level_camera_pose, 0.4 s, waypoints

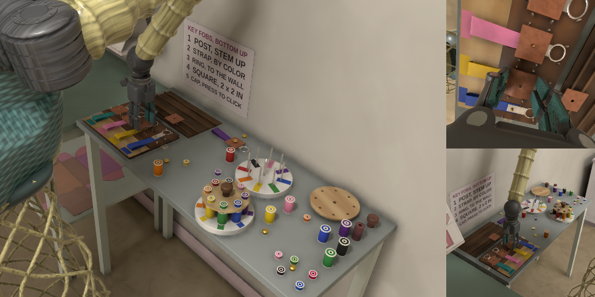R -216 858 1374, 0 100 0, 73 0 68, 52. Base. Camera 905, 4 57 82, 100 -7 0
R446715593500600500573500568052 B500500500

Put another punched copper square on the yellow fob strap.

R447716593500600499573501568052
